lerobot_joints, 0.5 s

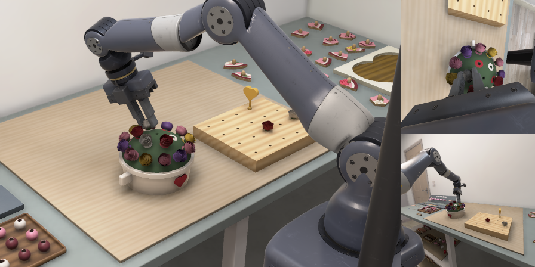R joints -14 62 44 -12 95 83, 600 91 135, -29 -29 -91, -86 -33 38, 20. Torso joints 530. Base. Camera -461 935 881, 63 -60 -50, -68 -74 3
{"j1.pos": -14.4, "j2.pos": 62.2, "j3.pos": 43.8, "j4.pos": -12.0, "j5.pos": 95.0, "j6.pos": 82.7, "grip.pos": 19, "t1.pos": 530.2, "forward.pos": 0.0, "left.pos": 0.0, "turn_left.pos": 0.0}

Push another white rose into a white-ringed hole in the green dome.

{"j1.pos": -13.7, "j2.pos": 62.5, "j3.pos": 39.5, "j4.pos": -12.0, "j5.pos": 98.7, "j6.pos": 82.1, "grip.pos": 29, "t1.pos": 530.4, "forward.pos": 0.0, "left.pos": -0.1, "turn_left.pos": 0.0}
